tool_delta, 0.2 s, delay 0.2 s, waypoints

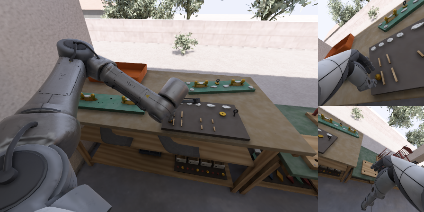R 613 228 83, 0 100 0, 49 0 87, 104, tips 9 -10 133, 25 112 135, 7 113 135, -11 113 131. L 50 423 451, -1 100 0, 11 0 -99, 27, tips 15 -29 134, 26 -72 135, 7 -72 135, -11 -43 71. Base. Head 29 39. Camera 482, 0 63 78, 100 0 0

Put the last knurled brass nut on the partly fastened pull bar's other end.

R500500500 L504500520500500500501t500500500i500499500m500500500r500500499 E499500
